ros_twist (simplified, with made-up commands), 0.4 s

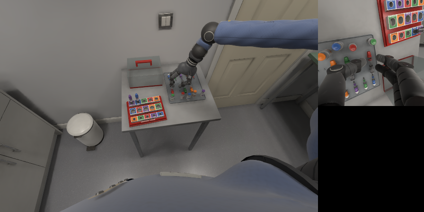R 726 -216 952, 3 33 -94, 23 92 33, 24, tips 0 -24 177, 15 23 178, -15 23 178. Base. Head -8 57. Camera 126 -18 1671, 53 -7 -84, -14 -99 0

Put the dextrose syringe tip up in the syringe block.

twist: {linear: {x: 0.052, y: -0.133, z: -0.067}, angular: {x: -0.67, y: 0.02, z: 0.48}}
gripper: {position: 0.025}
thumb: {thumb_x: 0.000, thumb_y: 0.000, thumb_z: 0.000}
index: {index_x: 0.000, index_y: 0.000, index_z: 0.000}
middle: {middle_x: 0.000, middle_y: 0.000, middle_z: 0.000}
cmd_vel: {linear: {x: 0.000, y: 0.000}, angular: {z: 0.000}}
head: {pan: 0.00, tilt: 0.00}
